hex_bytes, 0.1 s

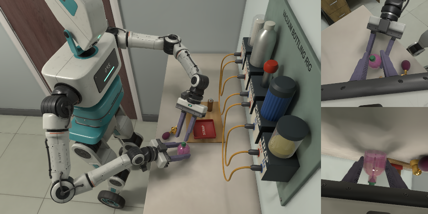R 38 982 601, 81 47 35, -40 0 92, 60. L 30 883 613, -33 78 -54, -82 4 57, 34. Base. Camera 1012, -6 74 67, 100 8 0

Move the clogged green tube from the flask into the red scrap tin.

800800800800800800A4E7FC7CF8347FD8697DABB2800800800
